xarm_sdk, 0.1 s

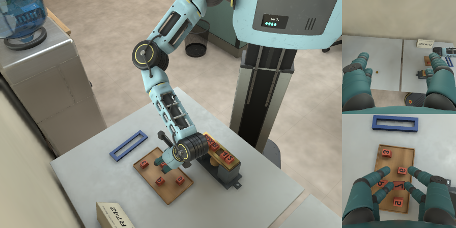R 408 -315 82, -23 -48 -85, -90 45 -1, 32, tips 19 -24 131, 19 24 131, -19 18 132, -19 -19 132. L 449 158 555, 66 -44 -61, -54 -84 1, 112, tips 19 66 131, 19 -66 131, -19 -66 131, -19 66 131. Base. Camera 863 -133 882, -63 -20 -75, -25 97 -6
right.set_servo_cartesian([408.2, -314.8, 82.5, -179.6, -32.0, -116.7])
right.set_gripper_position(244)
right.move_thumb(18.6, -24.0, 131.1)
right.move_index(18.6, 24.2, 130.6)
right.move_middle(-18.6, 17.5, 132.0)
right.move_ring(-18.6, -18.6, 132.2)
left.set_servo_cartesian([448.9, 158.1, 554.8, 178.8, -52.6, -32.0])
left.set_gripper_position(850)
left.move_thumb(18.6, 66.1, 131.0)
left.move_index(18.6, -66.2, 131.0)
left.move_middle(-18.6, -66.2, 131.0)
left.move_ring(-18.6, 66.2, 131.0)
base.move(0.0, 0.0, 0.0)

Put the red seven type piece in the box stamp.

right.set_servo_cartesian([398.1, -299.9, 112.5, -179.9, -25.9, -139.5])
right.set_gripper_position(241)
right.move_thumb(18.6, -23.3, 131.2)
right.move_index(18.6, 23.5, 130.6)
right.move_middle(-18.6, 10.5, 129.7)
right.move_ring(-18.6, -10.8, 129.9)
left.set_servo_cartesian([449.1, 158.1, 554.8, 178.9, -52.7, -32.0])
base.move(-0.1, 0.1, 0.0)
